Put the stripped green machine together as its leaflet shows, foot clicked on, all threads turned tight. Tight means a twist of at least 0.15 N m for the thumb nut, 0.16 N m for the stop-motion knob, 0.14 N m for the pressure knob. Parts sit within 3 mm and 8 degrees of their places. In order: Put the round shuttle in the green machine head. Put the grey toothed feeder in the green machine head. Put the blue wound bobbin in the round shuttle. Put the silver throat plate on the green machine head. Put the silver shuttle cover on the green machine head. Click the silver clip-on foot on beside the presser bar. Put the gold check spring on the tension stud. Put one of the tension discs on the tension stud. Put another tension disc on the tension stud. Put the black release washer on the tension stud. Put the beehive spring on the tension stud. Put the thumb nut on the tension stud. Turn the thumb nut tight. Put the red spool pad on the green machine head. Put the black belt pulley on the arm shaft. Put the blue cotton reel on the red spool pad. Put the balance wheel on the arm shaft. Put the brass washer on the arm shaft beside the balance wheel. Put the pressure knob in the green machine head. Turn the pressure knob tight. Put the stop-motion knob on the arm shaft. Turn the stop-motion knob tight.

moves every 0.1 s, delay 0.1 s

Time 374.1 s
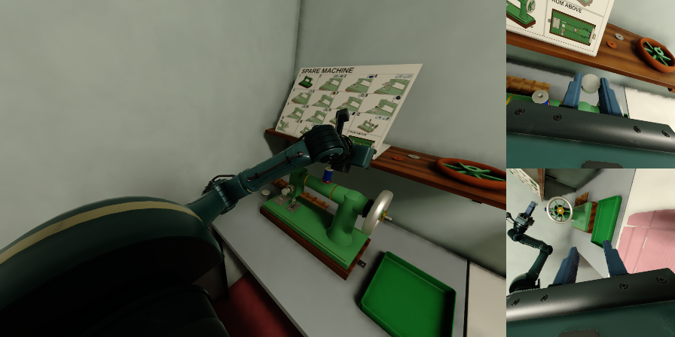C529 R648584241462535586558581493039e606566152 L573555364572543554564488424026e476577347 E550529

L464504539499490507500
L463508539499490507500
L463512537498490507500
L464516536498490507500e476499499
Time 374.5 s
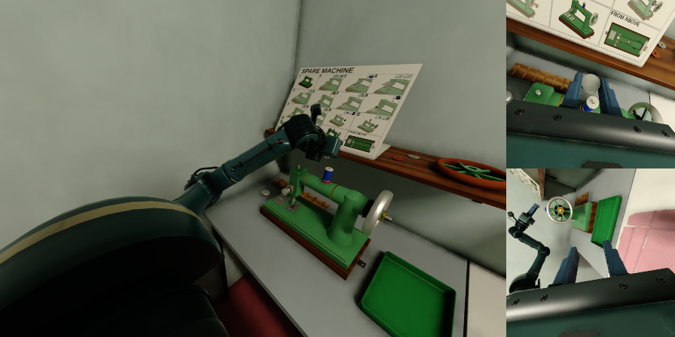C529 R648584241462535586558581493039e606566152 L557557381559551563575494434026e465572349 E550529

L467518532498491506500
L472520526499492506500
L481521517499494504500
L490520509499497502500
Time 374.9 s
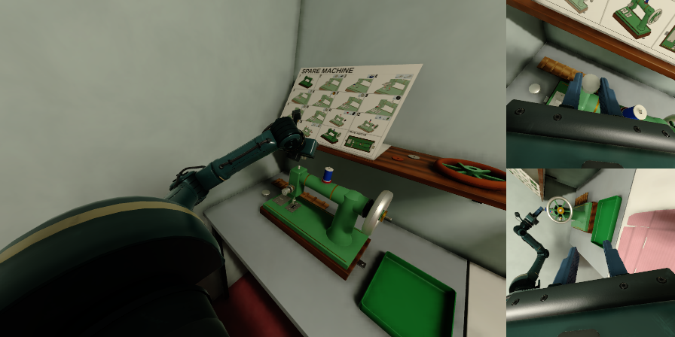C529 R648584241462535586558581493039e606566152 L544565393546557568583500444026e455572349 E550529

L497513503
L499505501500500501500
hold
hold
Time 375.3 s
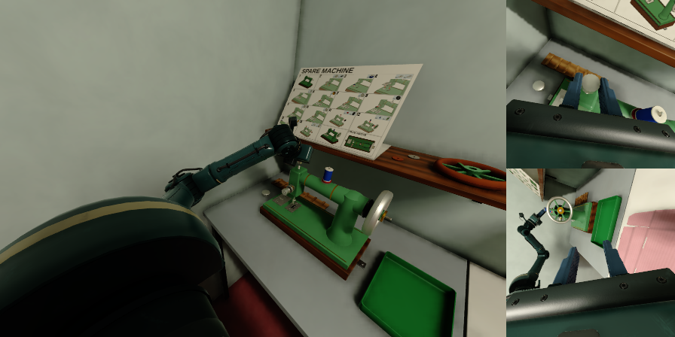C529 R648585241462535586558581493039e606566152 L542570395544558568584500445026e452573348 E550529

hold
L501501499
L501503499501500500500
L501505499
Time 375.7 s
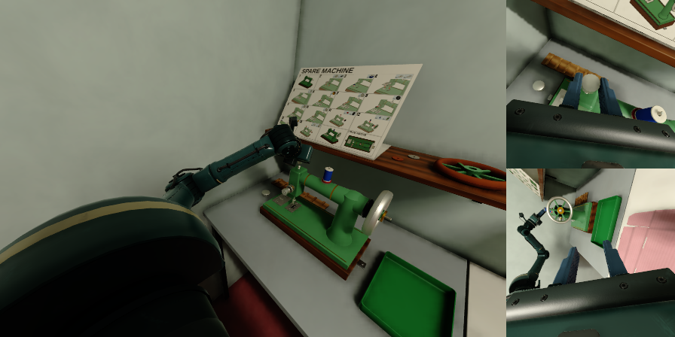C529 R648585241462535586558581493039e606566152 L542570394544558568584500445026e452573348 E550529

L500505500
L499504500
L499504500
L500504500
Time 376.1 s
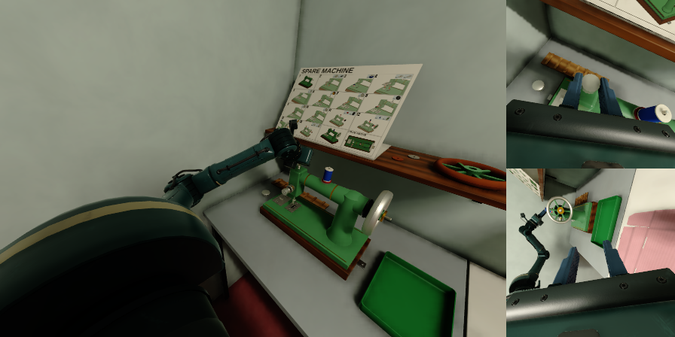C529 R648585241462535586558581493039e606566152 L542572394544558569584501445026e451573347 E550529

L500505500
L500505500
L500505499
hold
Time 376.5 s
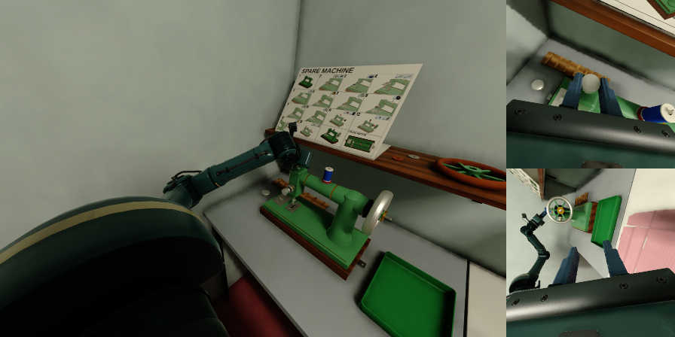C529 R648585241462535586558581493039e606566152 L542574394544558569584501445026e451574347 E550529

L500501499
hold
hold
L500501499500500500510
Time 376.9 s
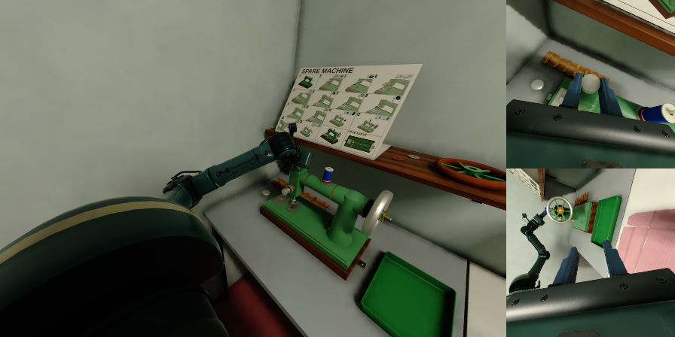C529 R648585241462535586558581493039e606566152 L542574395544558569584501445026e451574347 E550529

L500501499500500500508
hold
hold
L500500500
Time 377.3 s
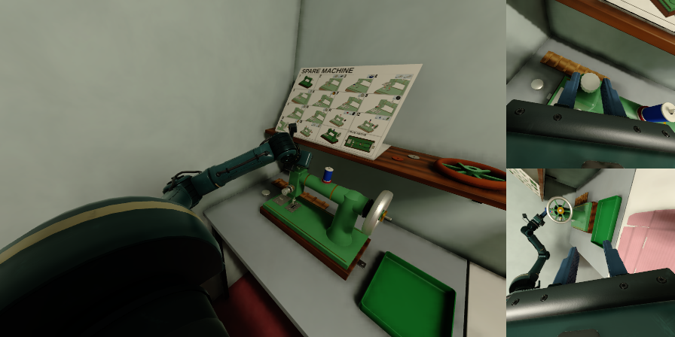C529 R648585241462535586558581493039e606566152 L542574394544558569584501445034e451574347 E550529

hold
hold
hold
hold
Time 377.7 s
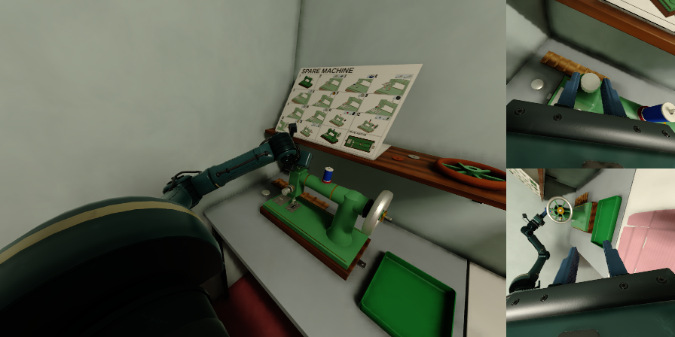C529 R648584241462535586558581493039e606566152 L542574394544558569584501445034e450574347 E550529

L496490495
L493482491502501498500
L495482495507502493500
L498490502511504490500
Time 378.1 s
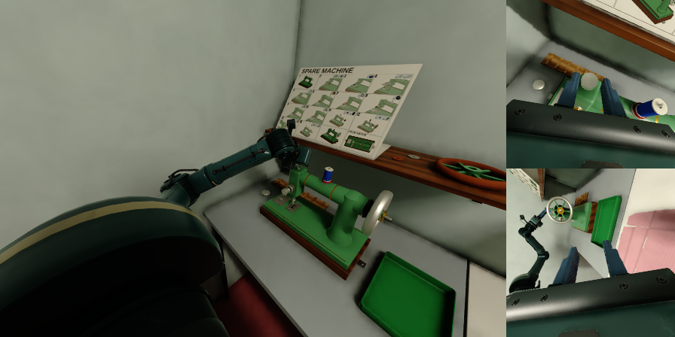C529 R648585241462535586558581493039e606566152 L541570392545556569584501445034e449573347 E550529

L500494506512505488500
L500493508513506487500
L500492510513507487500
L500492512513508487500
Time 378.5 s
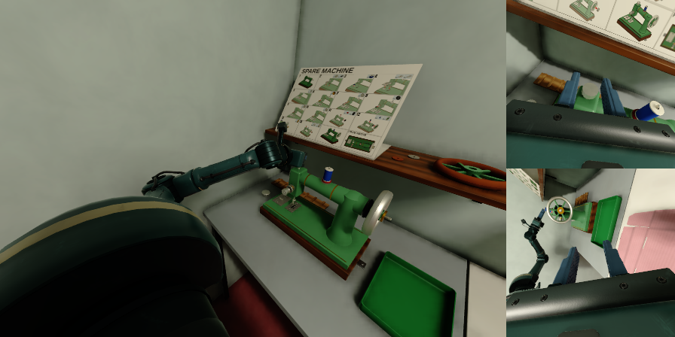C529 R648584241462535586558581493039e606566152 L541567394557536574580497439034e439572344 E550529

L500492514513509488500
L500491515512510488500
L500490517512511489500
L500489519511511489500
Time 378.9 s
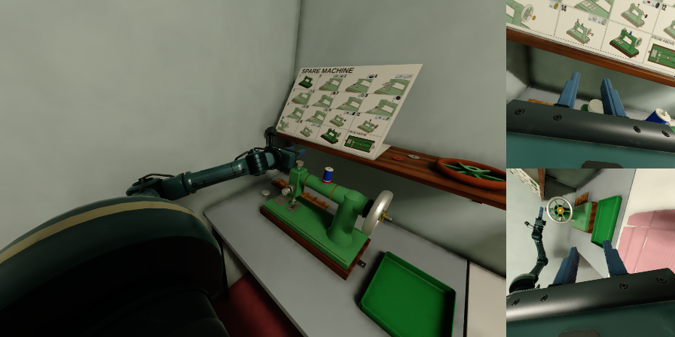C529 R648584241462535586558581493039e606566152 L541563401573508568569496427034e431572340 E550529

L501488521511513490500
L502487523510515491500
L503483525509516493500
L505481526507516496500
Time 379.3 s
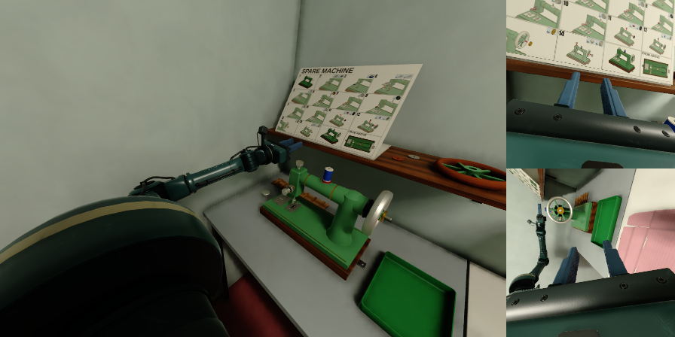C529 R648584241462535586558581493039e606566152 L541558409583490555555500417034e432574340 E550529

L505482523504514502500e516470517
L505487518500512506500
L505490515497510509500
L505492511495507513500e514475510
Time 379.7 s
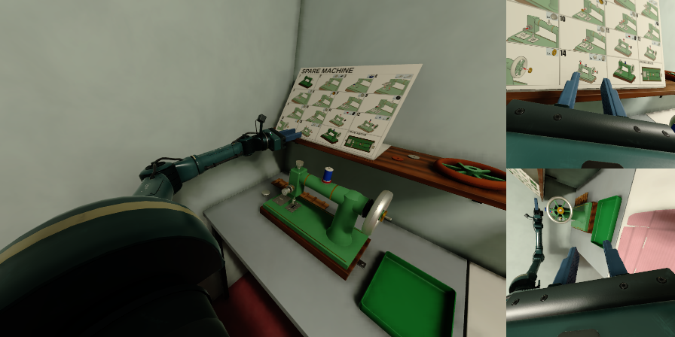C529 R648584241462535586558581493039e606566152 L543551420593489534535505406034e438563347 E550529

L504495506493505516500
L502498501492503518500
L500500499491501518504
L500502496491499518500
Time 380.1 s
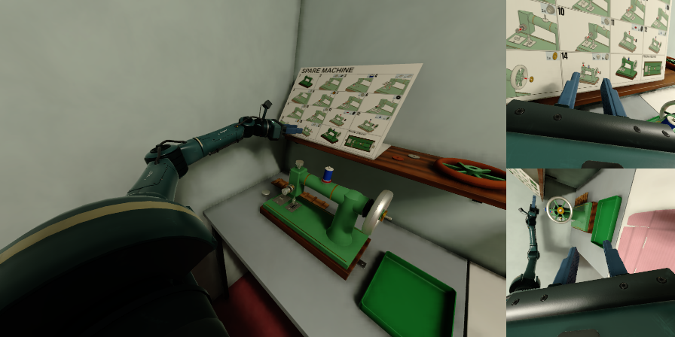C529 R648584241462535586558581493039e606566152 L544549422595514528528502404034e443552350 E550529

L500504494491499518500
L499505492491498518500
L499506492492497517500
L500507490492496517500
